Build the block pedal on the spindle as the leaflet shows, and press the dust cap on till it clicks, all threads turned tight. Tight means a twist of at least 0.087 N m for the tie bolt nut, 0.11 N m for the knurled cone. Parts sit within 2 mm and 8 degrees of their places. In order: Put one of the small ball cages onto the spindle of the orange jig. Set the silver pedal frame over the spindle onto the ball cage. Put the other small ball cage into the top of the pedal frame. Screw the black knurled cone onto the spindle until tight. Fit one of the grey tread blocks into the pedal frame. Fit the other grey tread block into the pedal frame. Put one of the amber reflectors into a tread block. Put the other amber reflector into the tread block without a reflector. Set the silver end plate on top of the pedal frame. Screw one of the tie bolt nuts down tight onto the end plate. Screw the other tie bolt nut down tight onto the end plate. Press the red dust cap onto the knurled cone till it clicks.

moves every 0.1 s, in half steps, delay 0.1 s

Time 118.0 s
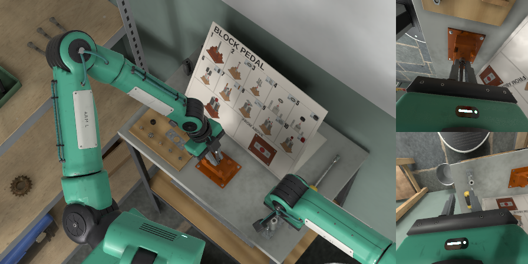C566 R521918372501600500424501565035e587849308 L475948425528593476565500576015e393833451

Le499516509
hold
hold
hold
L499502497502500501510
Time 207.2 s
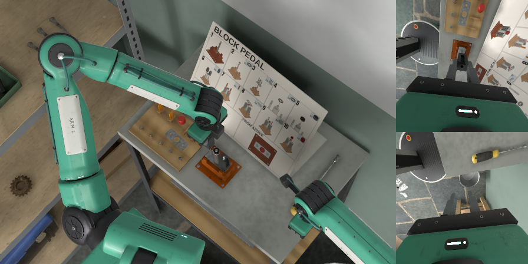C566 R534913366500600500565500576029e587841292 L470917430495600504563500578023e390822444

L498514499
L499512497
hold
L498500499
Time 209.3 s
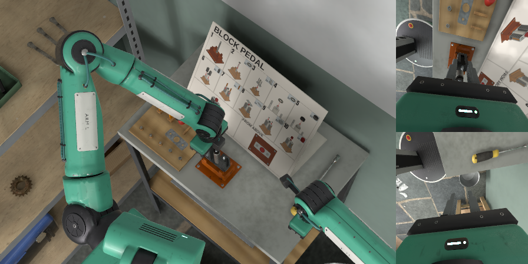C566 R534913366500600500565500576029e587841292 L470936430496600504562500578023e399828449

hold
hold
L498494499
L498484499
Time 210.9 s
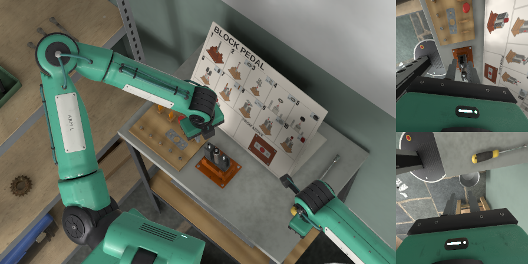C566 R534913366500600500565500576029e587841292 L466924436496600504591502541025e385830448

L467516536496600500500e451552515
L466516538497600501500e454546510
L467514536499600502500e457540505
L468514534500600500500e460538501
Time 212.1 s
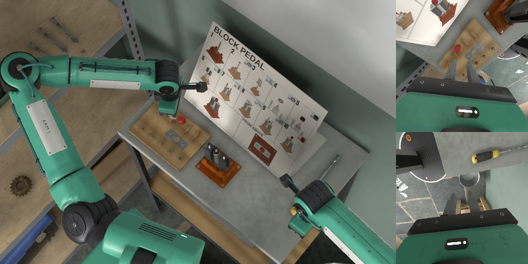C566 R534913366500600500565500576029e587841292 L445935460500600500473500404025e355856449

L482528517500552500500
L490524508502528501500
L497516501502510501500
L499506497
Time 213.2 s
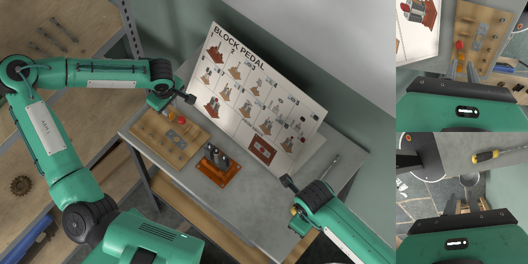C566 R534913366500600500565500576029e587841292 L441942465500600500435500424025e353857448

L499520497500502500500
L500524500
L500524500e515494507
L499518497e516488505
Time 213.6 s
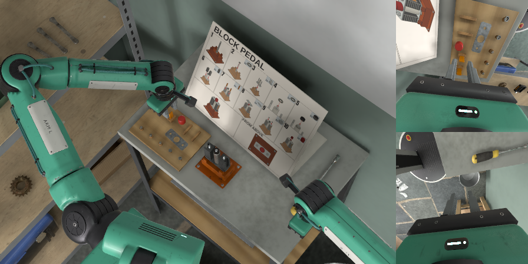C566 R534913366500600500565500576029e587841292 L440946465500600500435500424025e355858449

L499508497e514488504
L499502497e508492502
L499500497
hold
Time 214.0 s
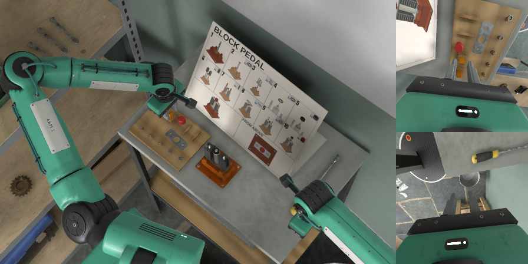C566 R534913366500600500565500576029e587841292 L440948465500600500435500424025e356856450

hold
L501498498502500501474
hold
hold
hold
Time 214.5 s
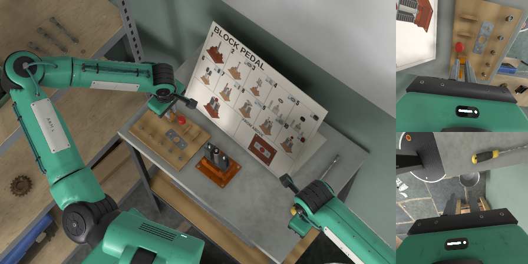C566 R534913366500600500565500576029e587841292 L441949465500600501435500424013e357856450

L499490497
L499480497
L502462492
L512440484
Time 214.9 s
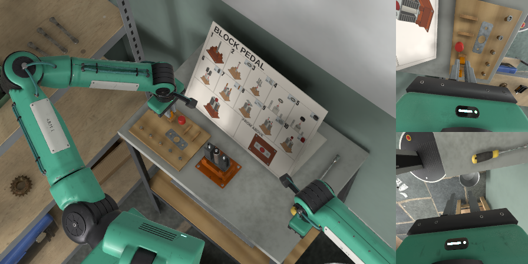C566 R534913366500600500565500576029e587841292 L441947465500600501435501424013e356855449

L528432470
L546436451500498500500
L556440438
L558442435e552454506
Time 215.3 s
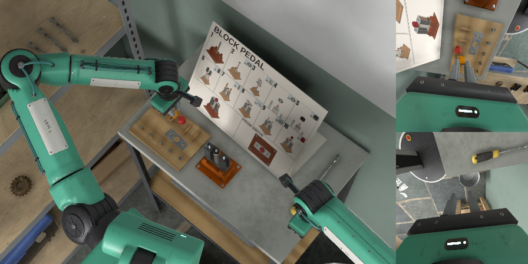C566 R534913366500600500565500576029e587841292 L446934459500600501435501424013e359848448

L557442436500498500500e556456504
L555446440
L550452444
L542460453
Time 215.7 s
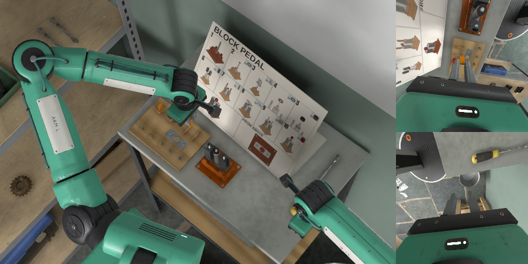C566 R534913366500600500565500576029e587841292 L459921445500600502436501423013e371838449

L533470461499498502500
L525480471
L517486480
L510492487
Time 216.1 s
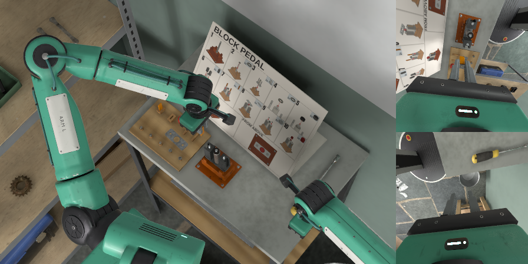C566 R534913366500600500565500576029e587841292 L467915437499600502437500422013e380830447

L513494482
L526492469
L541492455
L550496444500498500500e567486501
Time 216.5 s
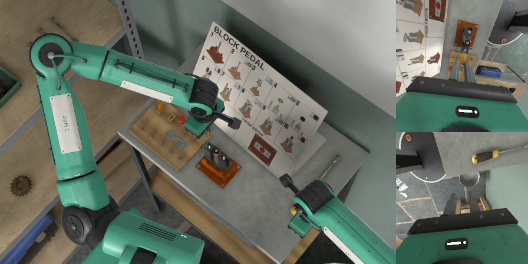C566 R534913366500600500565500576029e587841292 L471913433499600502437500422013e385828447

L547500446e563508512
L538506457e553514513
L524510472e540508508
L509512485
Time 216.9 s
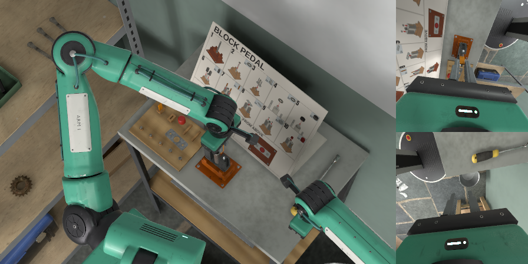C566 R535913366500600500565500576029e587841292 L481914422498600502438500422013e398827448

L501510494
hold
hold
hold
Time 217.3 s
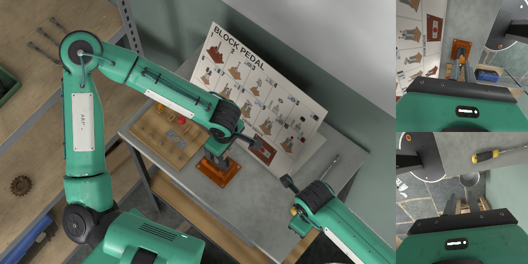C566 R534913366500600500565500576029e587841292 L482916420499600502438500422013e401827448

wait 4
L498506499
L498516499
L498522499
L499524497
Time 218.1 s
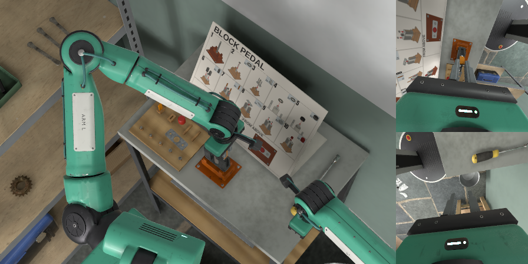C566 R534913366500600500565500576029e587841292 L482918420499600502438500422013e402828448

L498520496499500497500
L497516498
L498512499
L498510499
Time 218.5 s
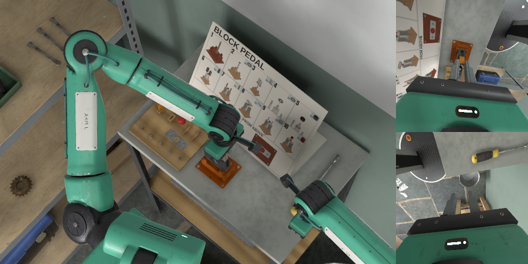C566 R534913366500600500565500576029e587841292 L482923420500600501438501422013e403829449

hold
hold
hold
L498510499
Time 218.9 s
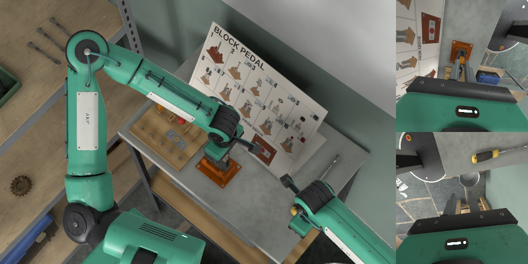C566 R534913366500600500565500576029e587841292 L482924420500600501438501422013e404830450

L498522499
L498528499
L498528499
L499522497
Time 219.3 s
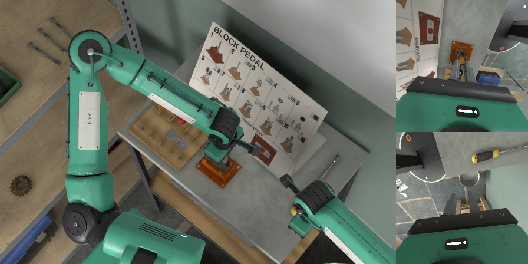C566 R534913366500600500565500576029e587841292 L482928420500600501438501422013e405831450

L499514497
L498508499
hold
hold
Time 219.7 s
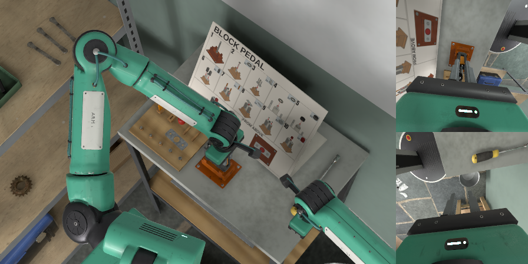C566 R534913366500600500565500576029e587841292 L482932420500600501437501422013e407833451

hold
L498498499500500500510
L498498499500500500508
hold
hold
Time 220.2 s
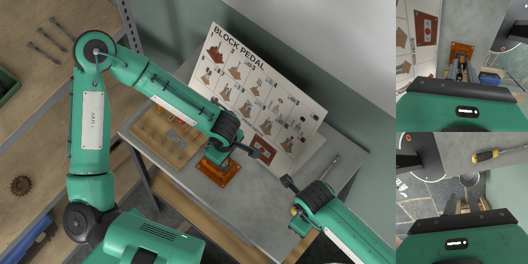C566 R534913366500600500565500576029e587841292 L482932420500600501438501422021e407833451

L499492497
L499480497e496500500
L492464505e478496498
L482450517e458492496
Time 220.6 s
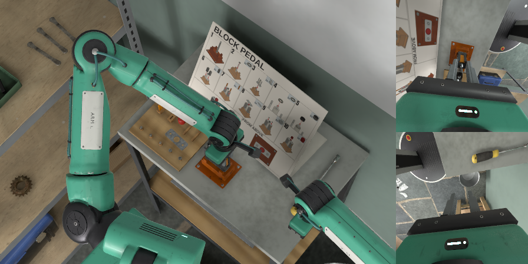C566 R534913366500600500565500576029e587841292 L482930420500600501438501422021e406832451

L462456536500500500505e436498498
L440478557e414516504
L427500570500502500500e405532506
L428512573e409540503
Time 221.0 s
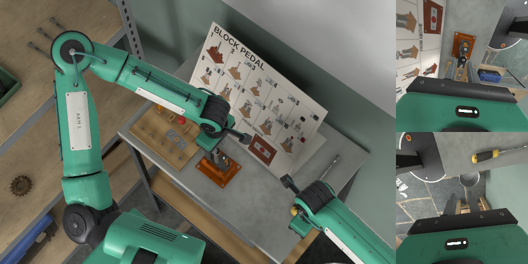C566 R534913366500600500565500576029e587841292 L474922428500600501438501422026e391833451

L429518571e414544499
L427522570e416546496
L428524569e423546493
L430526570e431548491
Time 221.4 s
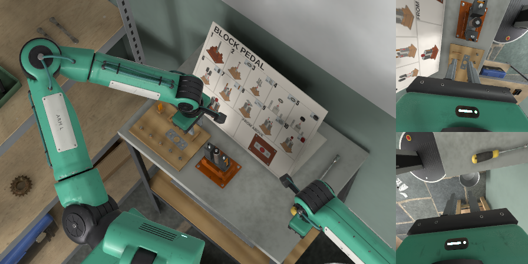C566 R534913366500600500565500576029e587841292 L459926444500600500437500423026e370842451

R499500497 L429526571502502501500
L429526571
L432524566
L439522561
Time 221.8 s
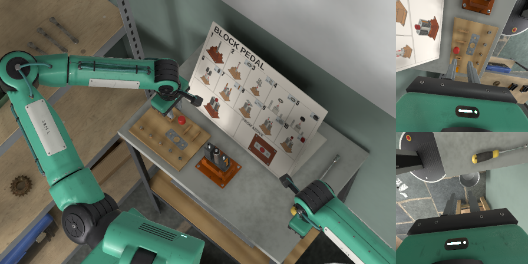C566 R534913366500600500565500576029e587841292 L443932460500600500436500423026e354853448

L452524548
L467528531
L481528516
L491522506
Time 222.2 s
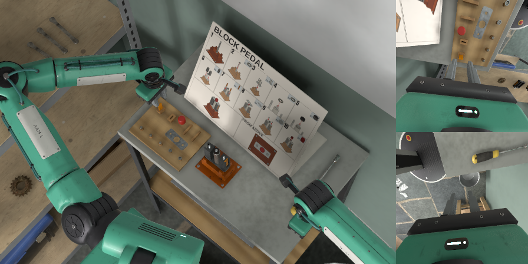C566 R534913366500600500565500576029e587841292 L433938471500600500436500423026e346860445

L497510501
L501502498501502498500
hold
hold
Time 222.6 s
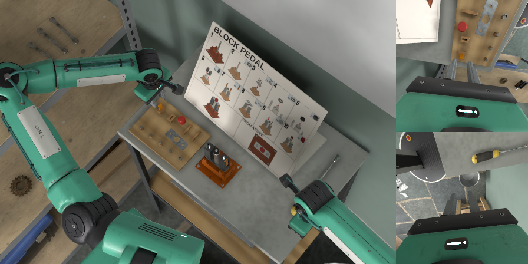C566 R534913366500600500565500576029e587841292 L432942472500600500435501424026e346861445

hold
hold
hold
L502496497
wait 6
L499508497
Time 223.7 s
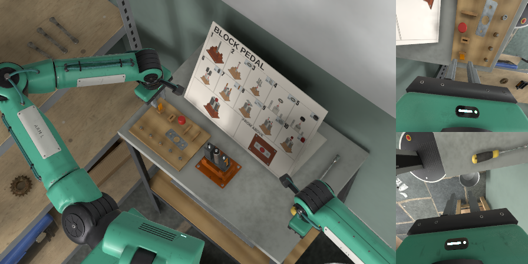C566 R534913366500600500565500576029e587841292 L432942472501600501435501424026e346861445

L499518497e506508506
L499522497
L499522497
L499516497
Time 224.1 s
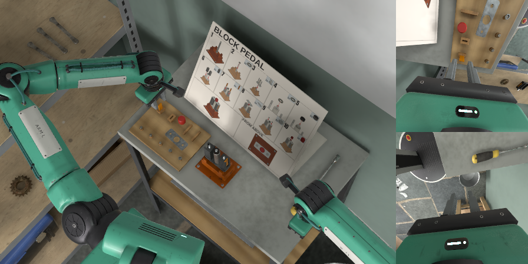C566 R534913366500600500565500576029e587841292 L432945472501600500435501424026e347862445

L499508497
L499502497
hold
hold
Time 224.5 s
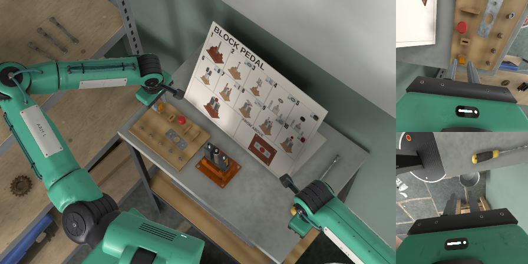C566 R534913366500600500565500576029e587841292 L432948472501600501435501424026e347863446

L499498497500500500474
hold
hold
hold
